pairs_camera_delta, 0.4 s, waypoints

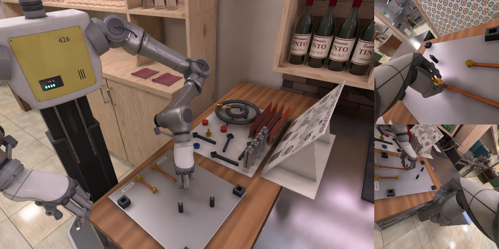R -268 203 525, 5 82 57, 100 -6 0, 38, tips 14 24 134, 25 78 135, 6 78 135, -11 78 131. L -16 204 818, 6 81 58, -11 -58 81, 16, tips 16 -34 134, 25 -67 135, 6 -66 135, -11 -44 64. Base. Camera 676, -5 -82 -58

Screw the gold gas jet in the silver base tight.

R: position x=+0 y=+1 z=+0 rotation rx=+0.1 ry=+0.0 rz=+0.0 grip=+1 thumb thumb_x=+0 thumb_y=+0 thumb_z=+0 index index_x=+0 index_y=+0 index_z=+0 middle middle_x=+0 middle_y=+0 middle_z=+0 ring ring_x=+0 ring_y=+0 ring_z=+0 | L: position x=+3 y=+0 z=+0 rotation rx=+2.3 ry=+38.0 rz=+27.5 grip=-15 thumb thumb_x=+1 thumb_y=-12 thumb_z=-4 index index_x=-1 index_y=+5 index_z=-1 middle middle_x=+0 middle_y=+5 middle_z=-2 ring ring_x=+0 ring_y=-1 ring_z=-3
